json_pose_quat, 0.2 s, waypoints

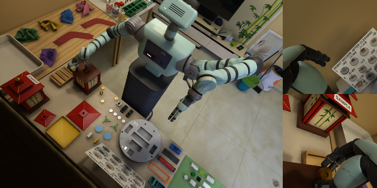R 349 -483 194, 0 -1 -100, 79 -62 0, 24, tips 13 19 105, 21 55 106, 5 57 106. L 365 294 640, 1 0 -100, -100 -1 -1, 81, tips 13 10 103, 18 -89 104, 3 -90 105. Base. Camera 816 235 1320, -51 -15 -85, -59 77 22
{"right": {"position": [0.349, -0.483, 0.194], "rotation": [0.003, 0.899, 0.438, -0.004], "gripper": 0.024, "thumb": [0.013, 0.019, 0.105], "index": [0.021, 0.055, 0.106], "middle": [0.005, 0.057, 0.106]}, "left": {"position": [0.365, 0.294, 0.640], "rotation": [0.001, -0.709, 0.705, -0.003], "gripper": 0.081, "thumb": [0.013, 0.010, 0.103], "index": [0.018, -0.089, 0.104], "middle": [0.003, -0.090, 0.105]}, "base": [0.000, 0.000, 0.000]}

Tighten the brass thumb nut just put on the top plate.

{"right": {"position": [0.348, -0.484, 0.194], "rotation": [0.000, 0.777, 0.629, -0.001], "gripper": 0.035, "thumb": [0.013, 0.014, 0.104], "index": [0.020, 0.063, 0.105], "middle": [0.005, 0.062, 0.105]}, "left": {"position": [0.365, 0.293, 0.640], "rotation": [-0.001, -0.707, 0.707, 0.000]}, "base": [0.000, 0.001, 0.000]}
